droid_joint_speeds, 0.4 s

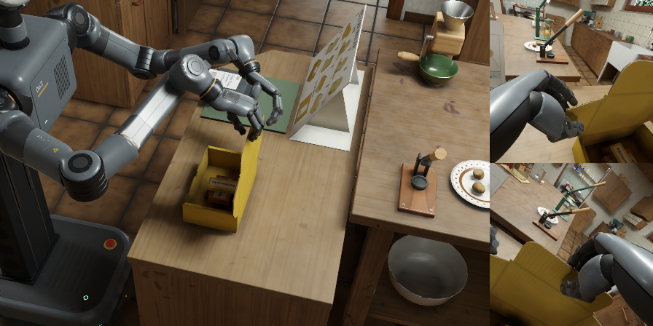R joints 79 44 -64 104 39 -85 76, 662 -16 1074, 27 -2 -96, 96 -3 27, 16, tips 17 30 124, 25 63 125, 6 61 125, -14 62 121. L joints 31 30 -7 100 58 -68 43, 671 135 982, 1 -75 -66, -100 0 -2, 27, tips 17 -25 124, 26 -69 124, 6 -68 125, -14 -68 121. Torso joints 594. Base. Camera 861 -1195 2179, -12 69 -72, 98 21 4

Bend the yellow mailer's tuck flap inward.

[-0.02, 0.00, -0.01, 0.00, -0.02, 0.01, 0.01, 0.95, 0.000, 0.015, 0.000, -0.002, -0.019, 0.001, 0.000, 0.005, 0.000, 0.001, -0.013, -0.001, -0.01, -0.01, -0.02, 0.01, -0.03, 0.02, 0.02, 0.85, 0.000, -0.011, 0.000, -0.001, 0.012, 0.000, 0.000, 0.015, 0.000, 0.001, 0.017, 0.000, 0.000, 0.000, 0.000, 0.000]
